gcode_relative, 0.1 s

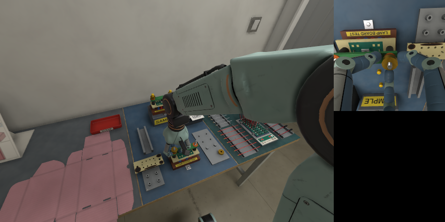R 350 42 109, 1 0 -100, 52 85 0, 32, tips 0 -24 146, 21 12 146, -21 12 147. Base. Camera 61 181 611, 70 -26 -66, -34 -94 0

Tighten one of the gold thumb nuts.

G91 G1 X0.3 Y-0.2 Z-0.1 A-0.1 B-0.2 C12.0 S31.8
